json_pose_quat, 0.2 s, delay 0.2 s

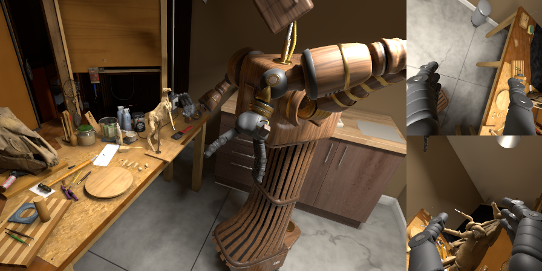R 337 -426 280, 60 52 60, -8 -71 70, 102, tips 0 -61 145, 23 59 146, 0 59 146, -23 59 146. L 459 378 458, 47 17 -87, 82 -46 35, 126, tips 0 76 145, 23 -74 147, 0 -74 147, -23 -74 147. Camera 757 821 844, -36 -79 -50, -92 37 7
{"right": {"position": [0.337, -0.426, 0.280], "rotation": [0.158, 0.281, 0.348, 0.880], "gripper": 0.102, "thumb": [0.000, -0.061, 0.145], "index": [0.023, 0.059, 0.146], "middle": [0.000, 0.059, 0.146], "ring": [-0.023, 0.059, 0.146]}, "left": {"position": [0.459, 0.378, 0.458], "rotation": [0.054, 0.817, 0.516, 0.252], "gripper": 0.126, "thumb": [0.000, 0.076, 0.145], "index": [0.023, -0.074, 0.147], "middle": [0.000, -0.074, 0.147], "ring": [-0.023, -0.074, 0.147]}}

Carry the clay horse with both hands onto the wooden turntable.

{"right": {"position": [0.387, -0.461, 0.231], "rotation": [0.109, 0.445, 0.176, 0.871]}}
